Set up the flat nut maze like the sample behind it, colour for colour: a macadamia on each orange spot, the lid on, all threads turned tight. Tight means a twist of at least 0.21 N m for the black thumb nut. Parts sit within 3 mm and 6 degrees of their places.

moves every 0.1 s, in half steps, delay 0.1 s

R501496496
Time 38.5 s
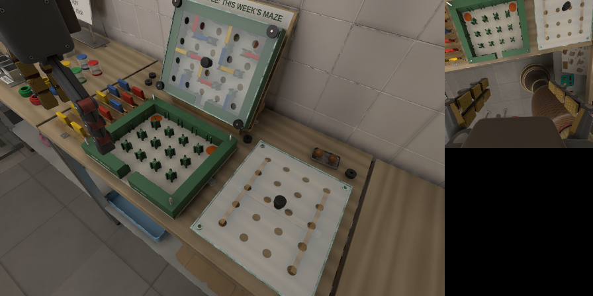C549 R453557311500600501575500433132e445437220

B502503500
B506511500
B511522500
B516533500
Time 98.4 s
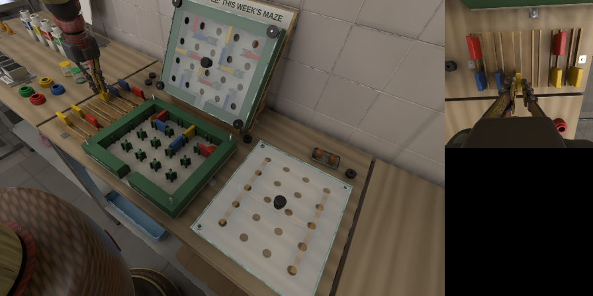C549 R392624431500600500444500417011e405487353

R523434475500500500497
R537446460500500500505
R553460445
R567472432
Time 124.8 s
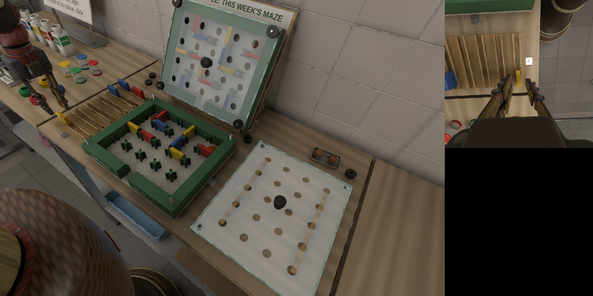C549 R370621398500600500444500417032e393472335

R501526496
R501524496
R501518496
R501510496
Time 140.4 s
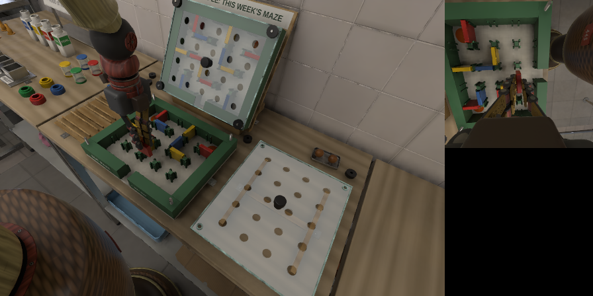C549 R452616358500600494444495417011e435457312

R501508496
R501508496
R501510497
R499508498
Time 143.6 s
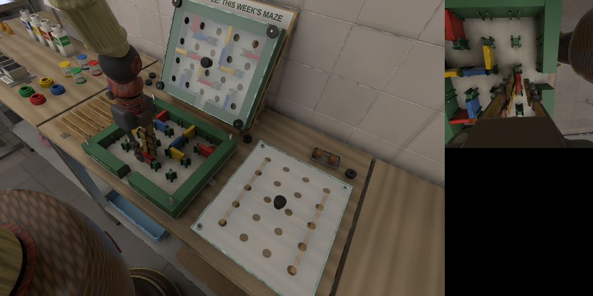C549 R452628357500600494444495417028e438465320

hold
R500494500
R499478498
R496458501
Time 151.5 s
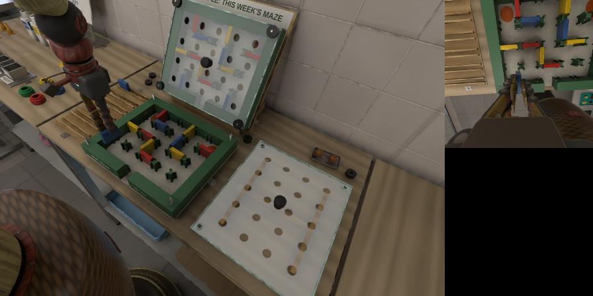C549 R427613366500600500582500443012e422455311

R502508493
hold
hold
hold
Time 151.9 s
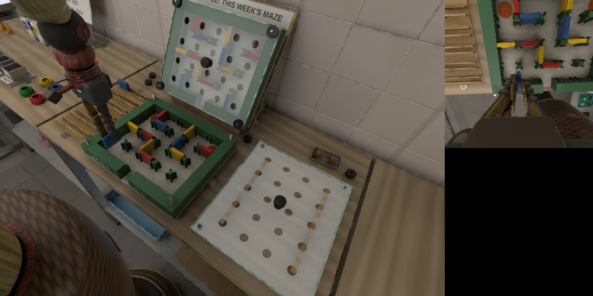C549 R428615365500600500583500444012e423456312

hold
hold
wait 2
R501498496499500498500
R501498496498500494500
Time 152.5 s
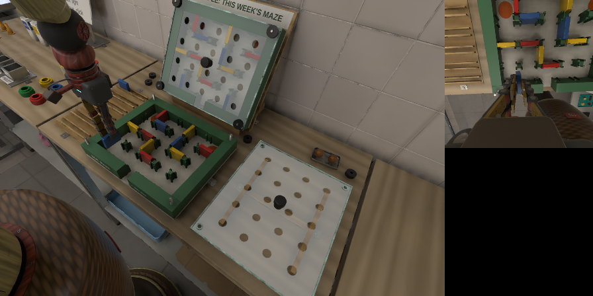C549 R428615365500600500583500444012e423456312

R501500496497500491500
R501502497
R501504497
R501506497
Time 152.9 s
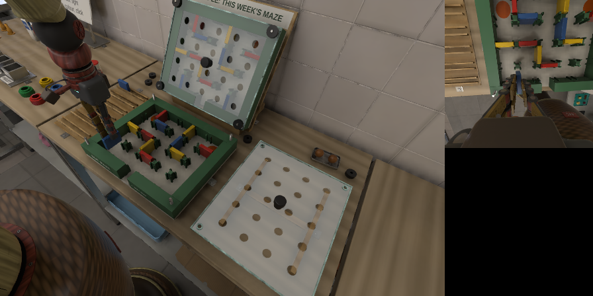C549 R428615364504600498583495444012e422457313

R501506497
R501508496
R498508494
R498508494
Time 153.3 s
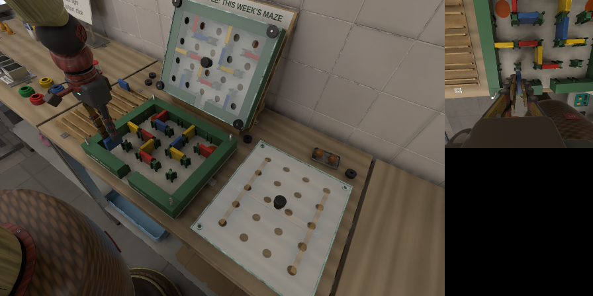C549 R428617364504600498583495444012e422458314

R497508492
R497508492
R499508492
R499510492
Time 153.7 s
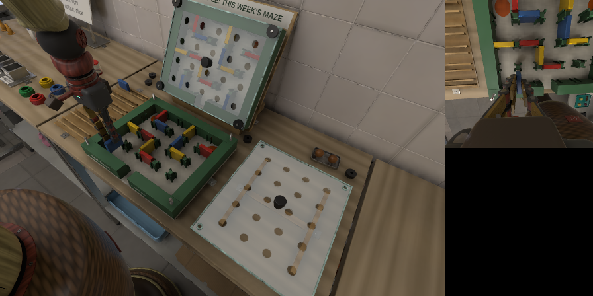C549 R428620364505600499583496444011e422459316

R499510492
R497508492
R497508492
R497510492
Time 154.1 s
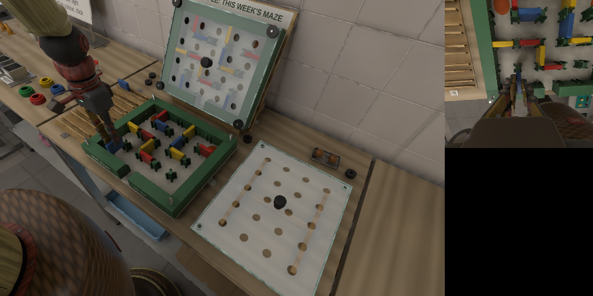C549 R428622364505600499583496444011e422460317

R497510492
R497510492
R499510492
R499510492
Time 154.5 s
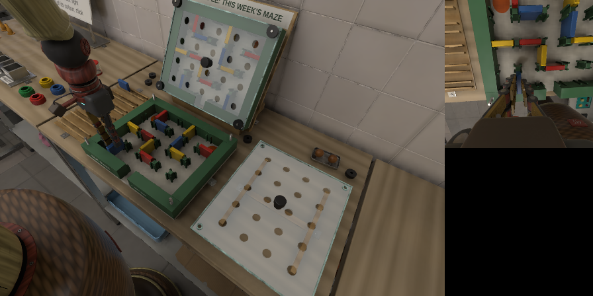C549 R428624364505600499583496444011e422462319

R497510492
R497508492
R499508492
R499506492
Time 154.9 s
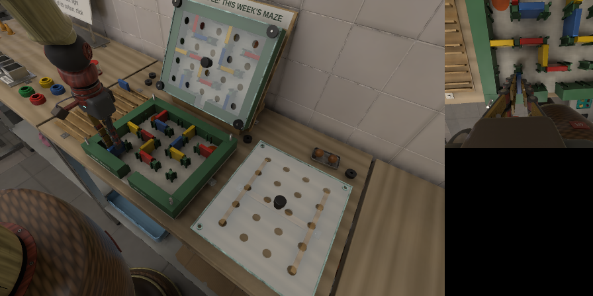C549 R428626365505600499583496444011e422463320

hold
hold
hold
R501496497500500500500
hold
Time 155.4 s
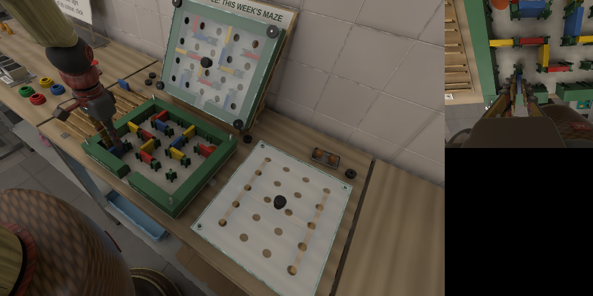C549 R428627364504600499583496444011e422464321

hold
hold
R499498498500500500520
hold
hold
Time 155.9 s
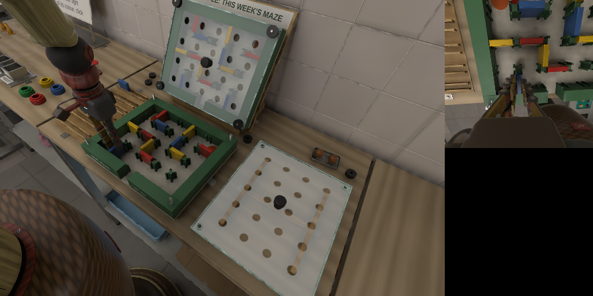C549 R428627364504600499583496444011e422464321

hold
hold
hold
hold
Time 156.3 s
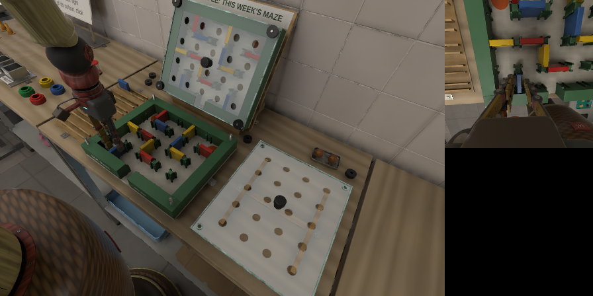C549 R428627365504600498583495444029e422464321

hold
R499490496
R498472494
R497456503500502500500
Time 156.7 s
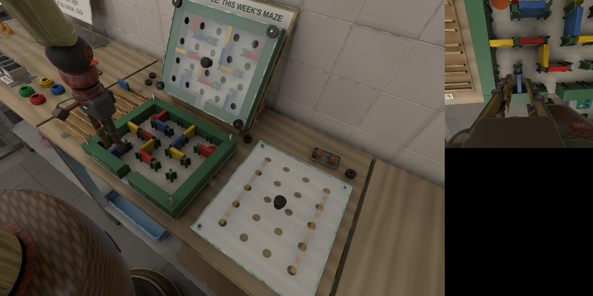C549 R428626364504600499583495444032e422464321

R492452526500508500500
R486458558500518500500
R480472588498536501500
R476484608501550502500
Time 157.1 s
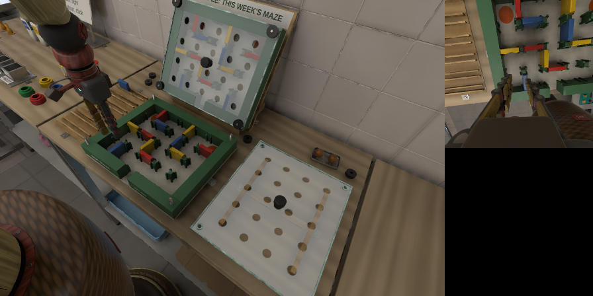C549 R426618372504600498577495437032e421460318

R473492616501560502500
R474494613503566501500
R474496609503568501500
R475496604504568501500
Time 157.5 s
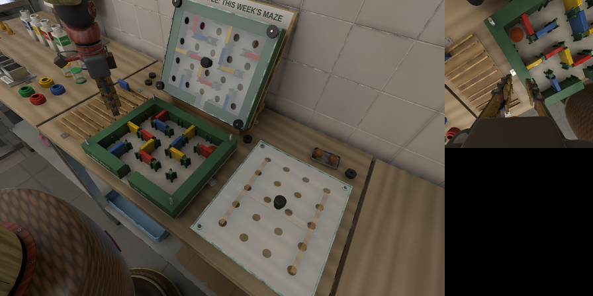C549 R420617397502600496542496409032e419467331

R475496604504568501500
R476496606504568501500
R475498610504570501500
R476498612504568501500
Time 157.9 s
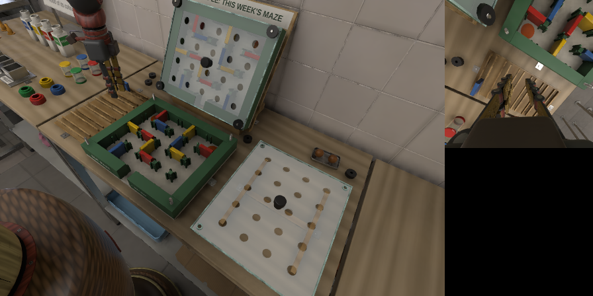C549 R414616421500600497493497400032e417476343

R474500609504560499500
R476502600506552498500
R479508584506540498500
R486512562504528501500
